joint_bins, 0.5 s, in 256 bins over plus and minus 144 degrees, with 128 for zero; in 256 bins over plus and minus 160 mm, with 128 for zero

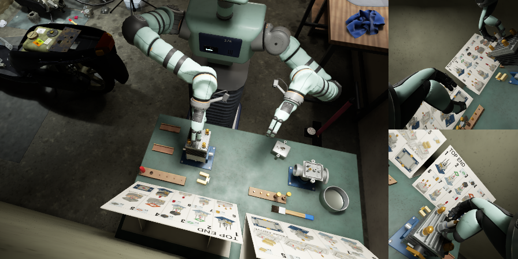R joints 130 38 -98 91 108 -84 110, 569 11 219, 0 0 -100, 100 -6 0, 27, tips 12 20 104, 20 59 105, 6 59 105. L joints 39 64 7 132 85 -93 60, 508 260 242, 41 -13 -90, -86 26 -43, 37, tips 12 -14 105, 17 -64 105, 4 -64 106. Torso joints 182. Base. Camera 933 93 969, -45 -12 -89, -24 97 -1

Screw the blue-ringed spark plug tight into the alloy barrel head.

123 131 132 131 123 134 113 85 128 128 128 128 128 128 128 128 128 128 128 128 128 128 128 128 117 128 128 128 128 128 128 128 128 128 128 128 128 128
